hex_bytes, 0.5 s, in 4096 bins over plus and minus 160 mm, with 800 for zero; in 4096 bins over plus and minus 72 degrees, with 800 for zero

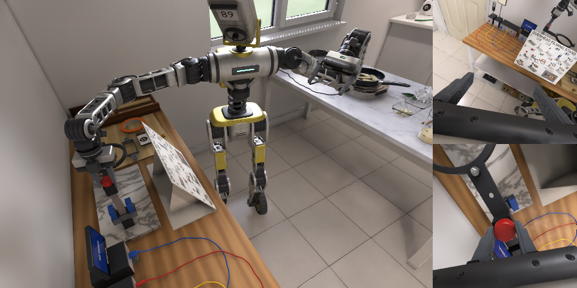R -398 574 529, 0 100 -1, 97 0 22, 36. L 374 403 794, -61 59 -52, -69 -8 72, 110. Base. Camera 849, -3 64 77, 100 5 0

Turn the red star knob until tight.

8007F97D980680774C928800800800800800800000800800800
